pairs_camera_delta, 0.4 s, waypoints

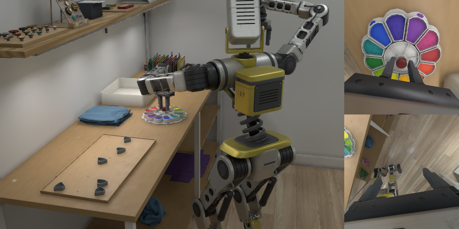R 434 -355 2098, 2 93 36, 88 -19 43, 110. L -42 -35 2197, 2 93 36, -77 -22 60, 35. Base. Camera 1588, -2 -93 -36

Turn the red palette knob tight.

R: position x=+0 y=+0 z=+0 | L: position x=+0 y=+0 z=+0 rotation rx=+0.1 ry=+2.1 rz=+0.8 grip=-16 | base forward=+0 left=+0 turn_left=+0.0
